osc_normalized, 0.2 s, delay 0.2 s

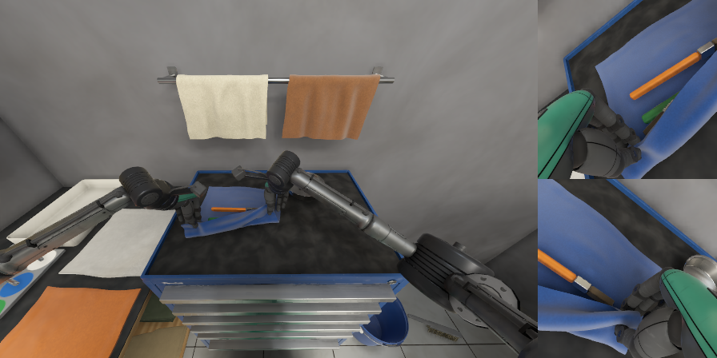R 495 -4 146, -18 7 -98, 98 1 -18, 3, tips 16 40 122, 21 57 124, 5 59 124, -12 55 121, -28 57 110. L 447 217 149, -12 -7 -99, -99 1 12, 0, tips 15 -37 125, 21 -49 125, 5 -48 125, -12 -47 122, -28 -49 110. Base. Head 0 36. Camera 101 0 578, 79 0 -61, 0 -100 0

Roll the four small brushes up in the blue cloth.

[0.007, 0.003, 0.008, 0.000, 0.006, 0.002, 1.00, 0.000, 0.000, 0.000, 0.000, 0.000, 0.000, 0.000, 0.000, 0.000, 0.000, 0.000, 0.000, 0.000, 0.000, 0.000, 0.026, -0.004, 0.017, -0.002, 0.014, -0.001, 1.00, 0.000, 0.000, 0.000, 0.000, 0.000, 0.000, 0.000, 0.000, 0.000, 0.000, 0.000, 0.000, 0.000, 0.000, 0.000, 0.000, 0.000, 0.000, 0.000, 0.000]
